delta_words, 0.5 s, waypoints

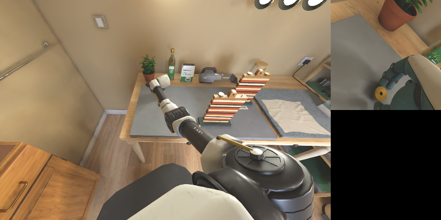R -36 618 674, 1 100 0, -19 0 98, 29, tips 15 25 124, 24 68 126, 6 69 125, -10 40 66, -21 39 60. Base. Head -29 49. Camera 666, 1 78 63, 100 -2 0

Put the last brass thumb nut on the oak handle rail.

R down 8 tipaway 0 close 24t501516496i499491498m500492498r500500497l501500497 B500500500
